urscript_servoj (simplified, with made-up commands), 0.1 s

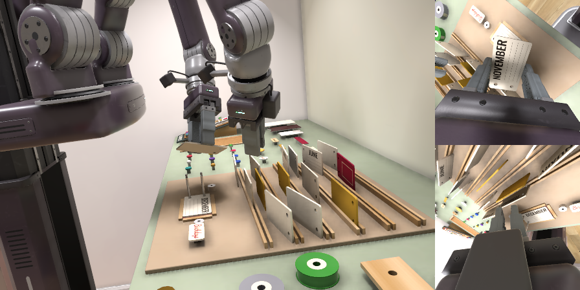R joints 24 16 44 98 43 39 -29, 378 -226 135, 5 44 -90, -53 -75 -40, 14. L joints -36 23 35 110 93 29 -29, 281 -107 124, -12 -51 -85, -45 79 -42, 55. Torso joints 747. Base. Camera 275 -832 292, 5 97 -23, 99 -9 -12
right: servoj([0.4176, 0.2726, 0.7721, 1.7055, 0.7471, 0.6782, -0.5047])
right: rq_move(216)
left: servoj([-0.6323, 0.3997, 0.6108, 1.9210, 1.6246, 0.5079, -0.5065])
left: rq_move(105)
set_torso([0.747])
set_base([0.000, 0.000, 0.0000])

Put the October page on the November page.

right: servoj([0.4242, 0.3248, 0.7142, 1.6907, 0.6500, 0.6205, -0.2962])
left: servoj([-0.6913, 0.4880, 0.4643, 1.9557, 1.5067, 0.4504, -0.1893])
left: rq_move(116)
set_base([0.000, 0.000, 0.0001])
